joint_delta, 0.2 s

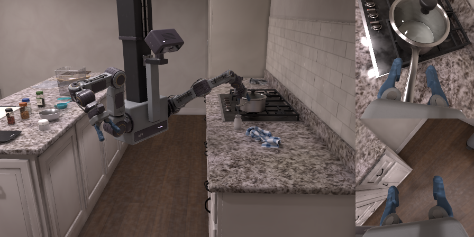R joints 170 -3 -89 109 -83 -42 166, 260 -428 230, 61 11 -79, 4 -99 -11, 72. L joints 122 -5 -93 87 -46 -31 -104, 327 598 169, -5 69 -72, 100 8 0, 50. Torso joints 400. Base. Camera 1264 -1198 701, -61 73 -32, 77 63 -2

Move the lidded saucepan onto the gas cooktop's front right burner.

R500500500499500500500500 L521443476517489462499500
